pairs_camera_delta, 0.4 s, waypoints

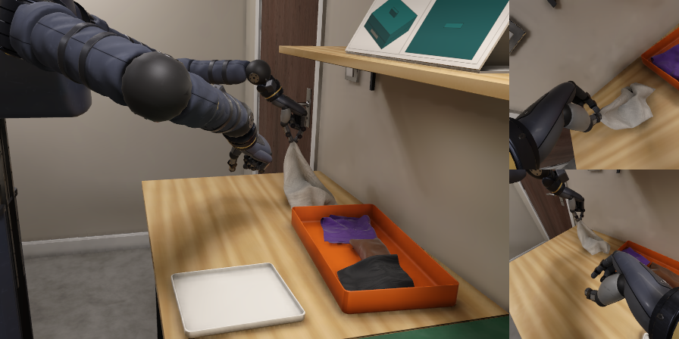R -34 -9 1180, -38 60 70, 81 -15 56, 12, tips 15 27 124, 15 66 126, 7 43 74, -10 40 66, -22 39 60. L 116 -93 1486, 0 96 29, -99 4 -14, 0, tips 16 -40 123, 18 -53 124, 7 -45 63, -10 -43 56, -22 -42 51. Base. Camera 520, 2 -96 -28

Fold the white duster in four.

R: position x=+0 y=+0 z=+0 thumb thumb_x=+0 thumb_y=-1 thumb_z=+0 index index_x=+0 index_y=+0 index_z=+0 middle middle_x=+0 middle_y=-1 middle_z=-1 ring ring_x=+0 ring_y=+1 ring_z=+0 little little_x=+0 little_y=+0 little_z=+0 | L: position x=-39 y=-30 z=-20 rotation rx=+0.1 ry=+2.5 rz=-0.4 grip=+1 thumb thumb_x=+1 thumb_y=-17 thumb_z=-7 index index_x=+1 index_y=+14 index_z=-6 middle middle_x=+0 middle_y=+0 middle_z=+0 ring ring_x=+0 ring_y=+0 ring_z=+0 little little_x=+0 little_y=+0 little_z=+0 | base forward=+0 left=+0 turn_left=+0.0
